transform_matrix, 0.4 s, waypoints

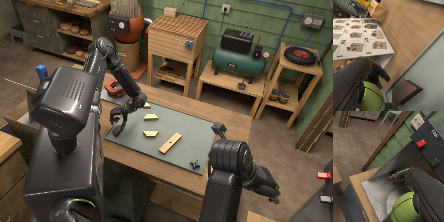R 490 -198 430, 0 0 -100, 100 0 0, 96, tips 15 -12 123, 21 106 124, 4 106 125, -13 107 122, -28 104 102. L 150 457 60, -23 -24 -94, 82 -57 -5, 28, tips 15 -17 124, 15 -76 125, 6 -43 74, -10 -40 66, -21 -39 59. Base. Camera 185 -458 991, 18 72 -67, 98 -19 7
right matrix: 0.000 1.000 -0.002 0.490 1.000 0.000 0.000 -0.198 0.000 -0.002 -1.000 0.430; gripper: 0.096; thumb: 0.015 -0.012 0.123; index: 0.021 0.106 0.124; middle: 0.004 0.106 0.125; ring: -0.013 0.107 0.122; little: -0.028 0.104 0.102
left matrix: 0.525 0.820 -0.227 0.150 0.785 -0.570 -0.242 0.457 -0.327 -0.051 -0.944 0.060; gripper: 0.028; thumb: 0.015 -0.017 0.124; index: 0.015 -0.076 0.125; middle: 0.006 -0.043 0.074; ring: -0.010 -0.040 0.066; little: -0.021 -0.039 0.059
base: 0.000 0.000 0.000

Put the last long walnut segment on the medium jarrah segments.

right matrix: 0.000 1.000 -0.003 0.490 1.000 0.000 -0.001 -0.198 -0.001 -0.003 -1.000 0.430
left matrix: 0.524 0.820 -0.228 0.152 0.785 -0.569 -0.243 0.458 -0.330 -0.051 -0.943 0.033; ring: -0.010 -0.040 0.065
